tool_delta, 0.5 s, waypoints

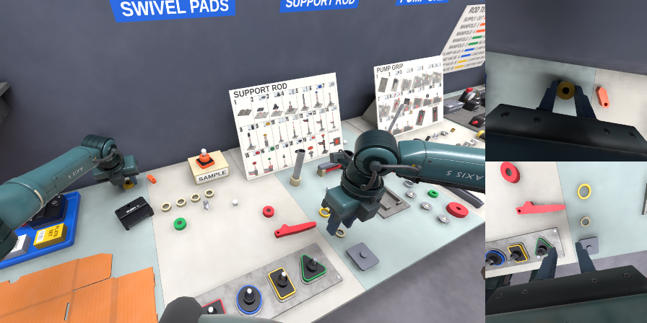R 220 433 285, 0 100 -1, 91 0 41, 35. L -381 523 509, -12 93 34, 95 0 33, 32. Base. Camera 541, 0 65 76, 100 0 0

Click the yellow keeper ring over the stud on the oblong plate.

R500500500 L489525444496500510490 B500500500
